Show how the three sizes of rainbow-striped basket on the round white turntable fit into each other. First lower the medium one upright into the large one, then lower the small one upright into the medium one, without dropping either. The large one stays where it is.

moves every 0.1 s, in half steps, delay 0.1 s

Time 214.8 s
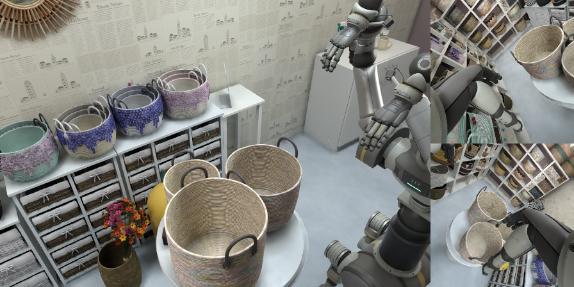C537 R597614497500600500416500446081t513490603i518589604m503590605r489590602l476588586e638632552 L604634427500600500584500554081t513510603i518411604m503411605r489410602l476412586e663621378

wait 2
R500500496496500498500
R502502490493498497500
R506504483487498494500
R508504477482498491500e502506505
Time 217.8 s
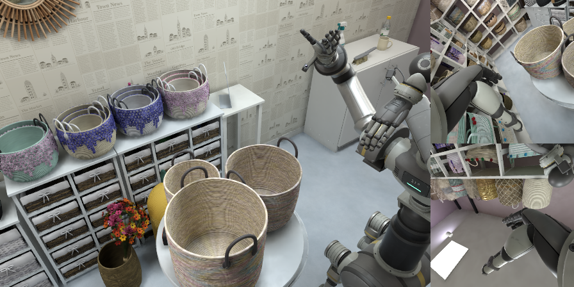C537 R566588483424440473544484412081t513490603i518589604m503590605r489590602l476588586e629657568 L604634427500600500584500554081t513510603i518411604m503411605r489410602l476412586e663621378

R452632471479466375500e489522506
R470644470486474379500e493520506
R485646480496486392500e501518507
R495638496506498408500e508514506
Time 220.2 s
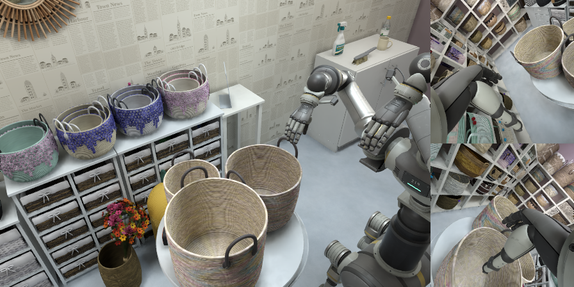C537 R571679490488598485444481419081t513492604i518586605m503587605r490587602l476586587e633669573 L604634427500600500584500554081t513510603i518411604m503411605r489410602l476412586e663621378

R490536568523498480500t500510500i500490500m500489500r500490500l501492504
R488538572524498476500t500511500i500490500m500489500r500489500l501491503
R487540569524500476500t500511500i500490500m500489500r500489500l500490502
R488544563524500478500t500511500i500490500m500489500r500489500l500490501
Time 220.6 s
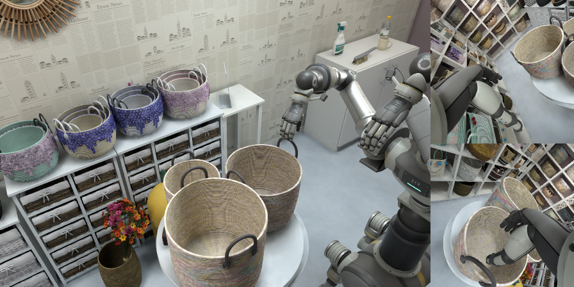C537 R569686505504600501443503418056t513505605i518573605m503573605r490574602l477574592e634668573 L604634427500600500584500554081t513510603i518411604m503411605r489410602l476412586e663621378

R493554552518498484500t500511500i500489500m500489500r500489500l499492499
R495566539511498490500t500511500i500490500m500490500r500490500
R498576523t500508499i500496499m500498499r500494500l500496499
R498578508503502499500t500498500i500499500m500499500r500499500l500501500
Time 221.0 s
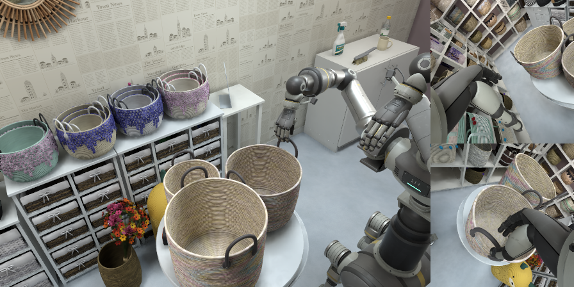C537 R568699516515598512445518418029t513518605i518560606m503560605r490561602l477564592e635667573 L604634427500600500584500554081t513510603i518411604m503411605r489410602l476412586e663621378

R500574500t500499500i500498500m500498500r500499500l500497500
R500566500500500500500t500502500i500499500m500499500
R500552500t501518496i500491498m500496499
R500536500t500501500i500499500m500499500r500499500
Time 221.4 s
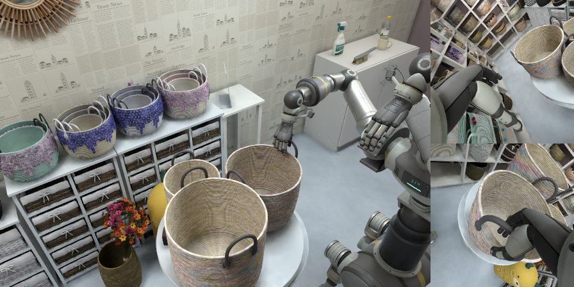C537 R568714516515598513445519419026t513520604i518558605m503559605r490559602l477561592e637668573 L604634427500600500584500554081t513510603i518411604m503411605r489410602l476412586e663621378

R501520498t500503500i500498500m500499500
Rt499492502i500503501
Rt500494501
hold
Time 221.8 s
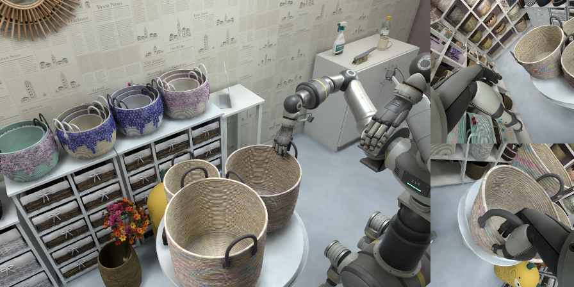C537 R568718516515598512445519419022t513522604i518557605m503558605r490558602l477560592e637668573 L604634427500600500584500554081t513510603i518411604m503411605r489410602l476412586e663621378

Rt500499500i500499500m500499500r500498500l500498500
R499500502499500502500t500505499m500500501r500496500l500496500
R501500503496500505500t501513498i500495499m500498500r500495500l500494500
Rt502522493i500490497m500495498r500496500
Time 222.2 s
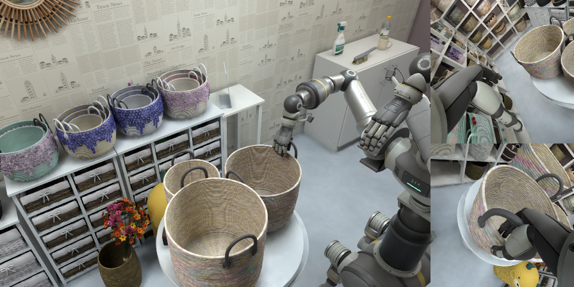C537 R568718516514598512445518419022t513522604i518556605m503558605r490556602l477557592e638669573 L604634427500600500584500554081t513510603i518411604m503411605r489410602l476412586e663621378

Rt503530486i499484494m500491496r500497500
Rt503525486i499483493
Rt501514494i500487496m500496500r500498500l500498500
Rt501514493i500486495r500498500
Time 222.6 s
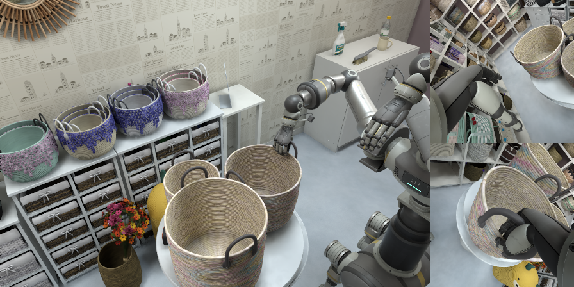C537 R568718517513599510444516418002t514536601i517553604m503550602r490552602l477554592e639669574 L604634427500600500584500554081t513510603i518411604m503411605r489410602l476412586e663621378

R500496500t501513494m500499500
R504488502499500502500t502517491i499485494m500498499
R508478506498500504500t502520489i500483493
R511468510496500503500t502521488i500482493m500497498
R509464509t502522488i500480492m500494498r500499500l500498500
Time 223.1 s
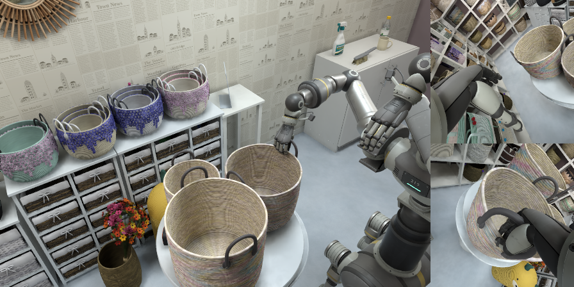C537 R569716517511599510444515418002t514537601i517552604m503550603r490550602l476552592e641669574 L604634427500600500584500554081t513510603i518411604m503411605r489410602l476412586e663621378

R506462505499500502500r500497500l500497500
R506460505t502524487i497480492r500497500l500497500
R506458505496498503500t500526485r500497500l501497500
R507462503m501497499r500495498
